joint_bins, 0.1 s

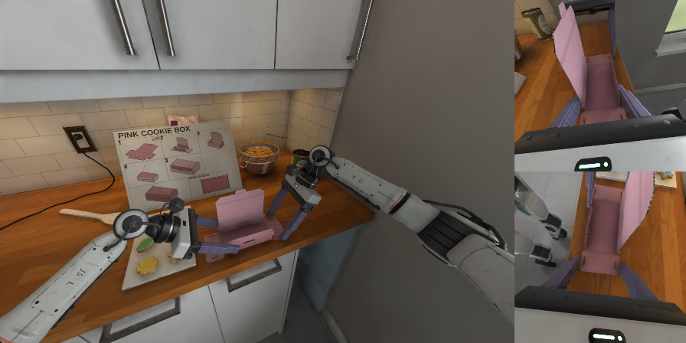R joints 62 40 -53 78 -87 90 -65, 528 -177 16, -6 49 -87, 99 11 0, 93. L joints 43 27 -45 93 -96 63 -43, 509 -23 19, 12 -81 -57, -99 -14 0, 77. Torso joints 377. Base. Camera 157 -21 459, 83 -20 -52, -23 -97 0

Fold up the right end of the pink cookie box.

131 127 127 128 128 132 128 176 128 128 128 128 128 128 128 148 128 128 128 128
